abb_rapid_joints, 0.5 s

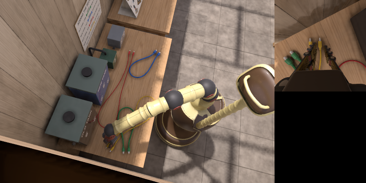R joints -48 31 41 47 8 51 -35, 525 602 50, 3 21 -98, 98 -20 -1, 26. Torso joints 112. Base. Camera 347 668 1454, 11 -35 -93, -90 -43 5
MoveAbsJ [-48.2,30.9,40.5,47.1,8.5,51.2,-34.7], vmax, fine, tool0;
g_MoveTo 25.8;
Set_torso [112.1];
Set_base [0.0,0.0,0.0];

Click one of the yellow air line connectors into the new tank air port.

MoveAbsJ [-48.2,32.1,41.7,47.3,8.9,48.2,-35.3], vmax, fine, tool0;
Set_base [0.0,0.1,0.0];
